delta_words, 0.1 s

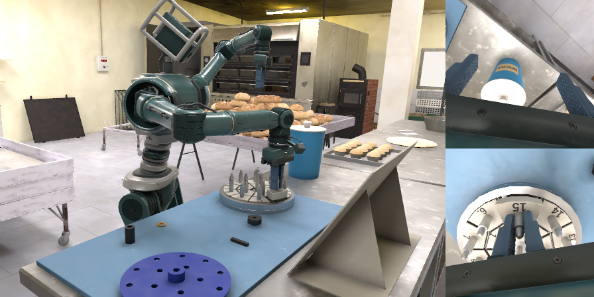R 176 346 1096, 0 100 0, -66 0 -75, 13. L 158 61 1580, 0 100 0, 21 0 98, 110. Base. Camera 436, 1 21 98, 100 -3 0

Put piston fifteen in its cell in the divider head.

R left 1 down 3 near 1 tipaway 0 close 13 L right 0
